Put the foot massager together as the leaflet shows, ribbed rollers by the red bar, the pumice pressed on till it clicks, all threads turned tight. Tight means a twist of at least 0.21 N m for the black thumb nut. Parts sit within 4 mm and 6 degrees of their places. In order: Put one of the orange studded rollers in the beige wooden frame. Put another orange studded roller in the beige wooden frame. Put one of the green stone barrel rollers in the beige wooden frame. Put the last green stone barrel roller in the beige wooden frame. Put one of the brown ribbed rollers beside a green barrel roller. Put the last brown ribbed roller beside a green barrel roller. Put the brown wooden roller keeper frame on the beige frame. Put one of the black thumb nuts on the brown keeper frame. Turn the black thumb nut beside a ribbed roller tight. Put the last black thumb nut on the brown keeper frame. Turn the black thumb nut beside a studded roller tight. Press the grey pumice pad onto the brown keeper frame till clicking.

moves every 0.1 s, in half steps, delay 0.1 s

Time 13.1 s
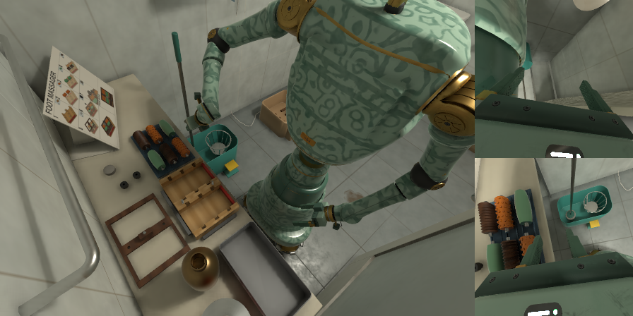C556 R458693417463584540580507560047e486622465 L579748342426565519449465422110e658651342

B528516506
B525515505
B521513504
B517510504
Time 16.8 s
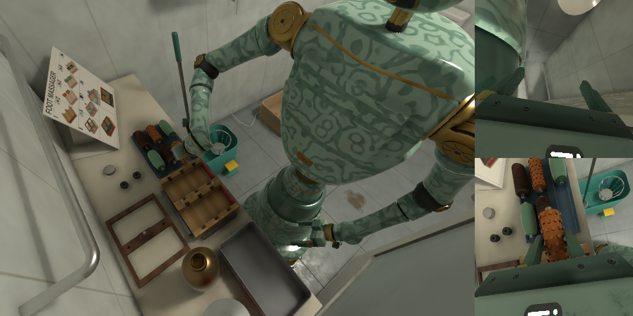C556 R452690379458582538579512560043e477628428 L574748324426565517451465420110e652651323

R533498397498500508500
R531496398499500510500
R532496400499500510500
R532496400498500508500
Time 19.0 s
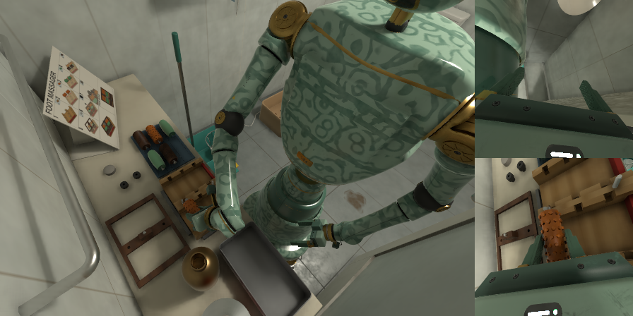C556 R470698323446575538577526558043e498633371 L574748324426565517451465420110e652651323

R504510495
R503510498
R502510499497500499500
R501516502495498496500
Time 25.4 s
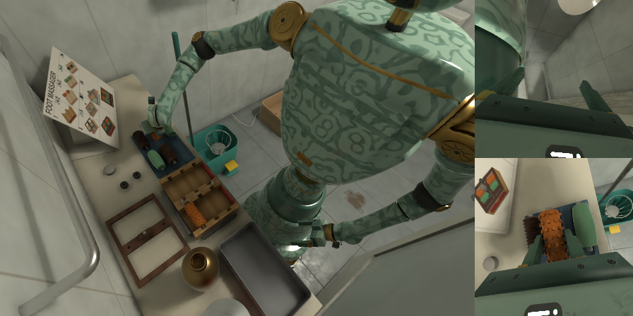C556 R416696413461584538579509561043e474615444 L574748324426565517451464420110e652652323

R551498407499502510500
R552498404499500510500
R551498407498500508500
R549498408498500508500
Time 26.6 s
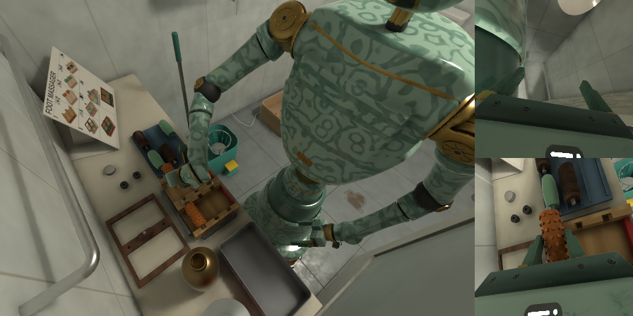C556 R447694355448576538577524558043e480632404 L574748324426565517451465420110e652651323

R509520485
R504508495
R501500502500498500500
hold
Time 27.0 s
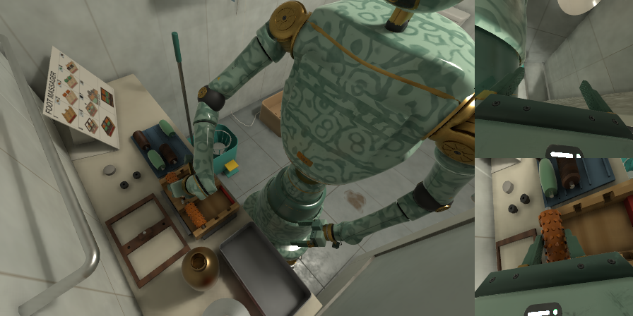C556 R450698350446576537577526558043e482634398 L574748324426565517451465420110e652651323

hold
hold
hold
R499502498
R498508497501500502500
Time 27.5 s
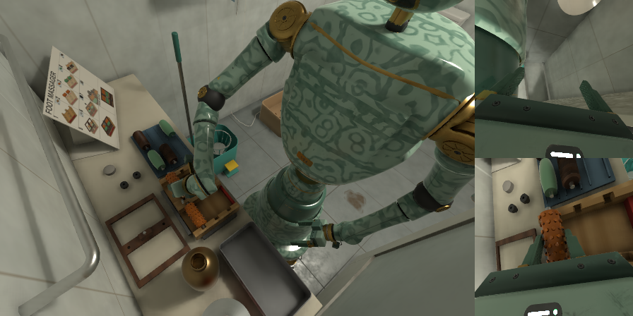C556 R450698350446576537577526559043e482634399 L574748324426565517451465420110e652651323

R501510494
R504510495
R505510497
R502512499
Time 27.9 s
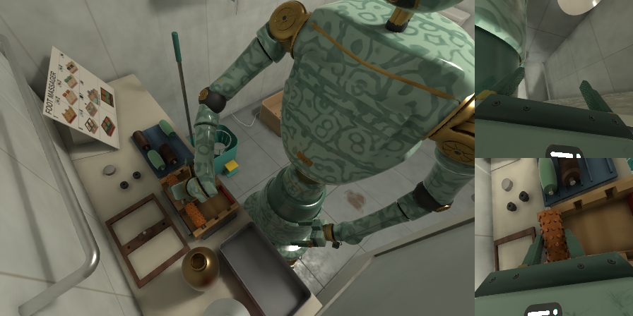C556 R450701349445575537576526559043e483635397 L574748324426565517451465420110e652651323

R500514500495500496500
R498516501490498492500
R499518503490496492500
R499516503491496494500
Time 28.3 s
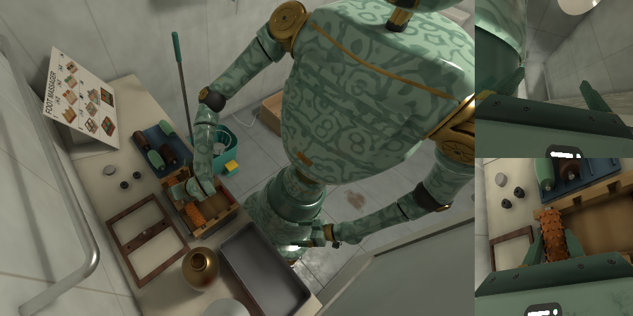C556 R449704349448578534577526559043e483635398 L574748324426565517451465420110e652651323

R500510500494498494500
R498506501
hold
hold
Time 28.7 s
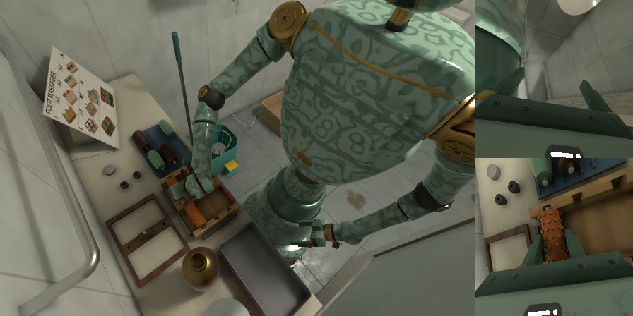C556 R449707350450581530577526559043e482635400 L574748324426565517451465420110e652651323

hold
R501500502500500500510
R503500501500500500504
hold
R500498500
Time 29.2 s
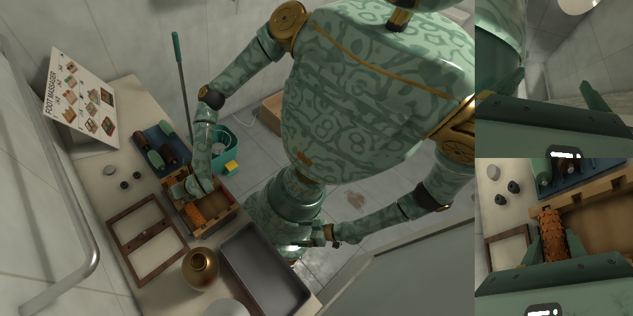C556 R449707350450581530577526559047e483635400 L574748324426565517451465420110e652651323

R500494500
R507472496
R513450494
R506434506501500497500
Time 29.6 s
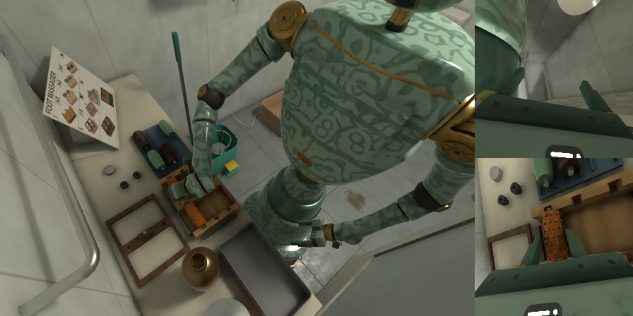C556 R450703349450581530577526559047e482634400 L574748324426565517451465420110e652651323

R489436527504500495500
R463458553509500492500
R445486572511500488500
R437502579511502488500e473470549
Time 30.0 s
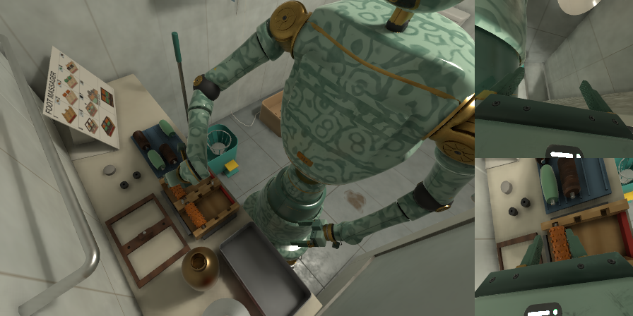C556 R446692356453582533577520560047e478631407 L574748324426565517451465420110e652651323

R436504581509502489500e476470547
R438510577508500490500
R440518573508500490500
R454528554
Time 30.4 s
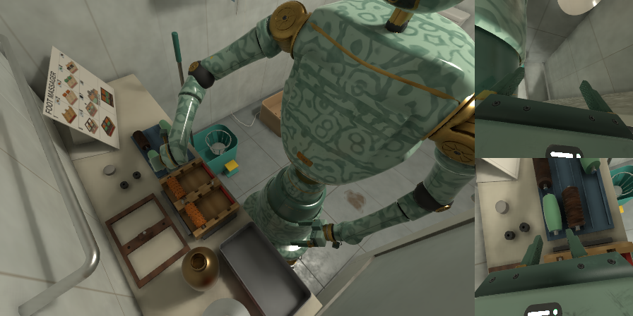C556 R434694371459583538579511560047e473625417 L574748324426565517451465420110e652652323

R472530533
R487520516500500500500
hold
hold
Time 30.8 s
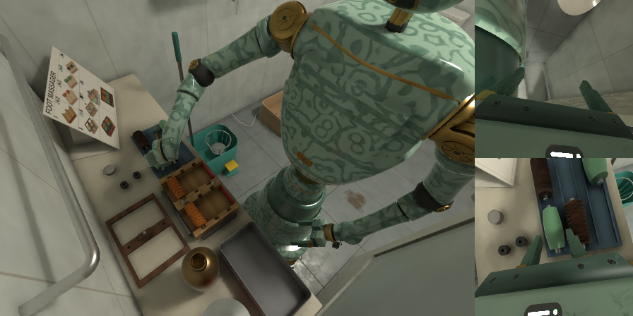C556 R427699379462584540579507560047e473625419 L574748324426565517451465420110e652652323

hold
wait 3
R491520508498498497500
R482538517493496493500
R480544520494496494500
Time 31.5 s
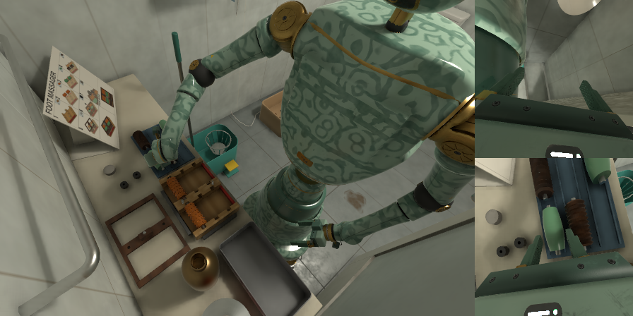C556 R426702381463585538579507561047e473625419 L574748324426565517451465420110e652652323

R483538518
R492524510
R497508502
hold
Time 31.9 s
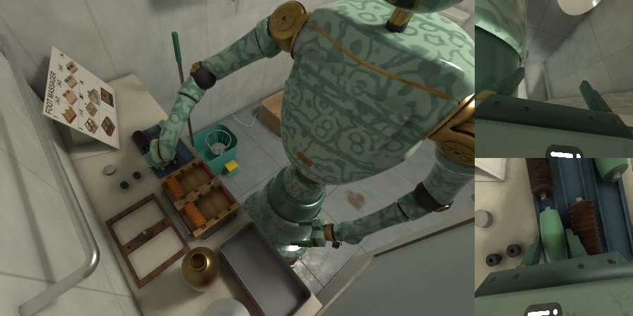C556 R423709383464586536578507562046e475627419 L574748324426565517451465420110e652652323

R501500502498500501482
R501500502
hold
hold
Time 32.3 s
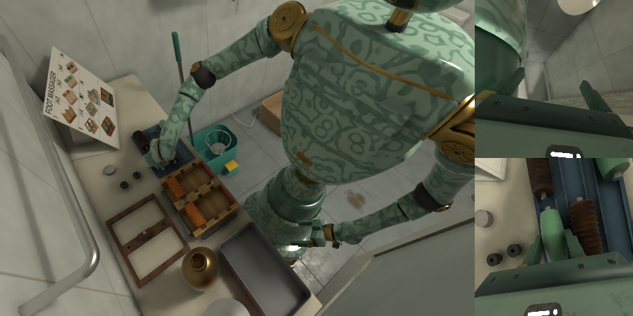C556 R423709383464586535578507562043e475627419 L574748324426565517451465420110e652652323

R501494502
R501468502
R502436499
R515416486501500502500
R532414469502500503500
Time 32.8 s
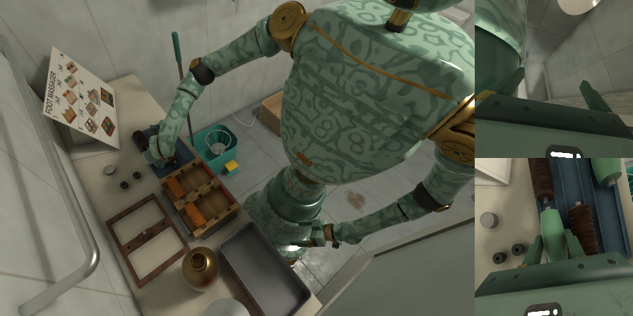C556 R423702384464586535578508562043e473625423 L574748324426565517451465420110e652652323

R554440448502502506500
R573474433501502509500
R584494423501502509500
R587496421501502509500e516526437
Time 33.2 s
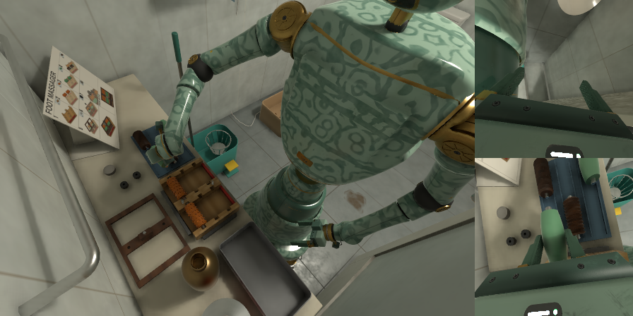C556 R431691376461585536578510561043e473624422 L574748324426565517451465420110e652652323

R585496422501502509500
R585496422501500509500
R584498423501500509500
R584496423499502510500
